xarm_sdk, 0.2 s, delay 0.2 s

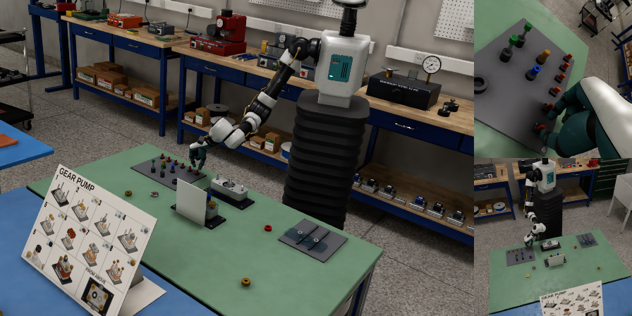R 367 -509 50, 0 0 -100, -39 -92 0, 6, tips 15 31 124, 15 62 125, 6 43 74, -10 40 66, -22 39 59. Base. Camera 2000 6 905, -89 -19 -43, -25 96 9
arm.set_servo_cartesian([367.3, -508.9, 50.2, -179.9, -0.1, -23.1])
arm.set_gripper_position(54)
arm.move_thumb(15.4, 31.4, 124.1)
arm.move_index(15.3, 61.8, 125.4)
arm.move_middle(6.3, 43.3, 74.2)
arm.move_ring(-9.7, 39.8, 65.8)
arm.move_little(-21.7, 39.2, 59.4)
base.move(0.0, 0.0, 0.0)

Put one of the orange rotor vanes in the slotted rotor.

arm.set_servo_cartesian([367.1, -508.0, 33.6, -179.9, -0.1, -22.7])
arm.move_index(15.3, 61.6, 125.2)
arm.move_middle(6.3, 43.2, 74.2)
arm.move_little(-21.6, 39.2, 59.5)
base.move(0.1, 0.0, 0.0)
